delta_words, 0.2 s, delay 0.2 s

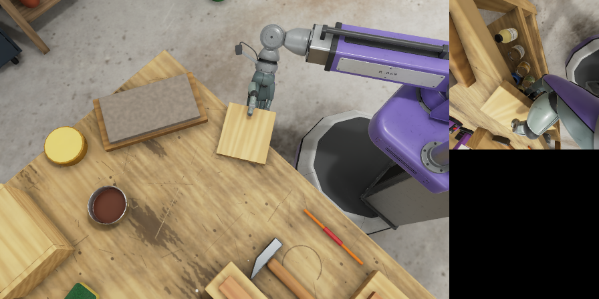R 81 990 396, -23 -1 -97, 0 100 0, 48, tips 15 16 122, 21 79 123, 4 79 123, -12 80 119, -28 81 107. Camera 999, 1 96 29, 100 -1 0

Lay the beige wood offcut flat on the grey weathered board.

R right 0 close 48t503536493i501481498m500481495r500489500l500495501
